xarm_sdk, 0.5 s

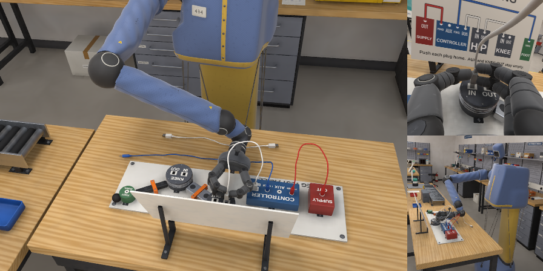R 804 232 88, 99 6 -9, 7 -99 11, 5, tips 0 -17 158, 15 10 159, -15 13 160. Base. Camera 1507 421 1028, -69 -25 -68, -30 95 -5
arm.set_servo_cartesian([804.3, 231.7, 87.7, 130.7, -81.7, 52.8])
arm.set_gripper_position(30)
arm.move_thumb(0.0, -16.6, 158.4)
arm.move_index(15.2, 9.9, 158.8)
arm.move_middle(-15.2, 12.6, 160.1)
base.move(0.0, 0.0, 0.0)

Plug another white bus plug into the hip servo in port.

arm.set_servo_cartesian([808.6, 231.7, 83.8, 130.8, -81.7, 52.7])
arm.set_gripper_position(0)
arm.move_thumb(0.0, 0.3, 147.3)
arm.move_index(15.2, -2.2, 151.6)
arm.move_middle(-15.2, -2.1, 151.3)
